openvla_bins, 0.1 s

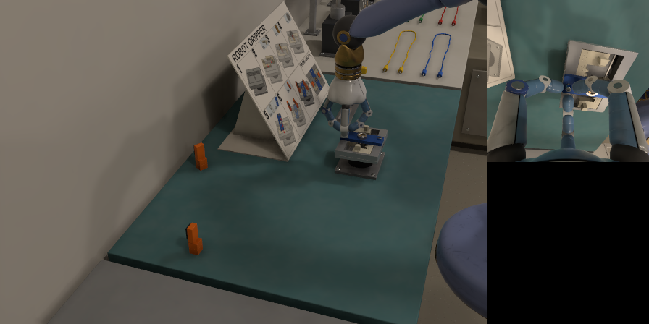R 245 -72 1466, 5 84 54, 74 33 -58, 17, tips 0 -17 133, 14 8 132, -14 8 132. Camera 817, -4 -84 -54

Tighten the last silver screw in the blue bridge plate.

128 128 128 128 127 128 30 128 128 128 128 128 128 128 128 128
